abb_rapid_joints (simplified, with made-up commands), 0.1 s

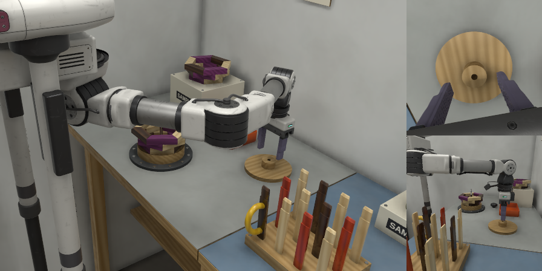R joints 66 94 -93 97 -86 87 -152, 746 -154 930, -1 2 -100, -4 100 2, 66. Torso joints 670. Base. Camera -135 -939 1587, 55 69 -47, 80 -60 5
MoveAbsJ [65.5,93.6,-92.8,96.6,-85.7,86.6,-151.5], v10, fine, tool0;
g_MoveTo 66.2;
Set_torso [670.4];
Set_base [0.0,0.0,0.0];

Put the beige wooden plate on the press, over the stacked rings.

MoveAbsJ [65.3,93.6,-92.9,96.6,-86.1,86.2,-151.1], v30, fine, tool0;
